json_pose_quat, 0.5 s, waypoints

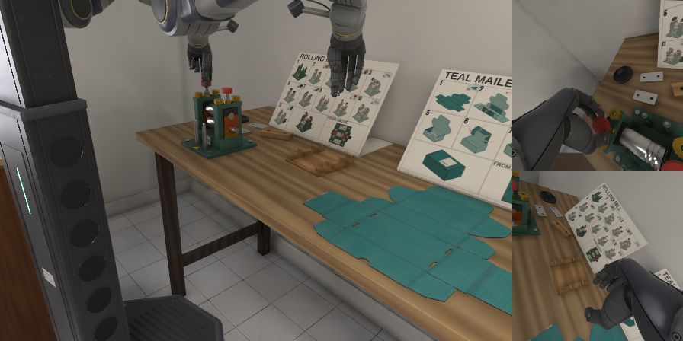R 375 -374 247, 0 0 -100, 94 35 0, 44, tips 15 17 124, 22 76 126, 4 76 126, -13 76 121, -27 78 109. L 439 97 201, -1 0 -100, -76 -65 0, 25, tips 16 -27 124, 24 -66 126, 6 -66 125, -10 -40 60, -21 -40 54. Base. Camera -405 -717 411, 74 54 -41, 59 -81 0
{"right": {"position": [0.375, -0.374, 0.247], "rotation": [0.001, 0.570, 0.821, 0.000], "gripper": 0.044, "thumb": [0.015, 0.017, 0.124], "index": [0.022, 0.076, 0.126], "middle": [0.004, 0.076, 0.126], "ring": [-0.013, 0.076, 0.121], "little": [-0.027, 0.078, 0.109]}, "left": {"position": [0.439, 0.097, 0.201], "rotation": [0.000, -0.909, 0.417, 0.004], "gripper": 0.025, "thumb": [0.016, -0.027, 0.124], "index": [0.024, -0.066, 0.126], "middle": [0.006, -0.066, 0.125], "ring": [-0.010, -0.040, 0.060], "little": [-0.021, -0.040, 0.054]}, "base": [0.000, 0.000, 0.000]}

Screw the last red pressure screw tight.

{"right": {"index": [0.021, 0.077, 0.126]}, "left": {"position": [0.438, 0.097, 0.201], "rotation": [-0.002, -0.633, 0.774, 0.003], "gripper": 0.010, "thumb": [0.016, -0.040, 0.121], "index": [0.023, -0.059, 0.124], "middle": [0.006, -0.059, 0.123], "ring": [-0.010, -0.041, 0.057], "little": [-0.021, -0.040, 0.051]}, "base": [0.000, 0.000, -0.001]}
